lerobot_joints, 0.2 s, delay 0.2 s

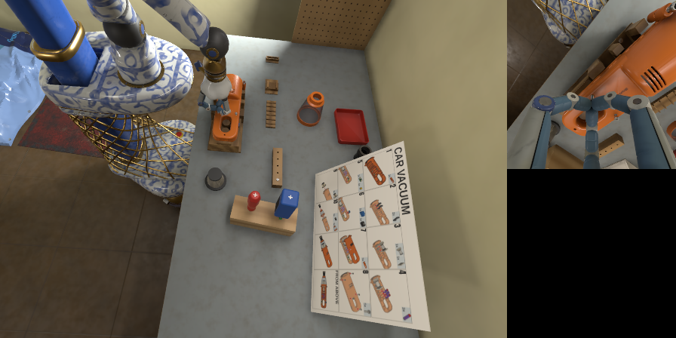R joints 88 22 68 131 -30 45 -12, 348 -153 879, 0 0 -100, 97 23 0, 3, tips 0 -9 132, 9 4 132, -8 5 132. Torso joints 470. Base. Camera 433 -708 1582, 6 44 -90, 100 4 8
{"j1.pos": 87.9, "j2.pos": 21.8, "j3.pos": 68.1, "j4.pos": 130.8, "j5.pos": -29.6, "j6.pos": 44.8, "j7.pos": -12.4, "grip.pos": 2, "thumb_x.pos": 0.0, "thumb_y.pos": -9.3, "thumb_z.pos": 132.5, "index_x.pos": 8.8, "index_y.pos": 4.1, "index_z.pos": 132.2, "middle_x.pos": -7.8, "middle_y.pos": 5.2, "middle_z.pos": 132.3, "t1.pos": 470.4, "forward.pos": 0.0, "left.pos": 0.0, "turn_left.pos": 0.0}

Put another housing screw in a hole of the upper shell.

{"j1.pos": 86.7, "j2.pos": 22.4, "j3.pos": 66.8, "j4.pos": 131.0, "j5.pos": -30.7, "j6.pos": 44.1, "j7.pos": -11.5, "grip.pos": 1, "thumb_x.pos": 0.0, "thumb_y.pos": 4.6, "thumb_z.pos": 121.4, "index_x.pos": -9.2, "index_y.pos": -4.9, "index_z.pos": 116.2, "middle_x.pos": 8.2, "middle_y.pos": -6.7, "middle_z.pos": 116.3, "t1.pos": 470.4, "forward.pos": 0.0, "left.pos": 0.2, "turn_left.pos": 0.0}
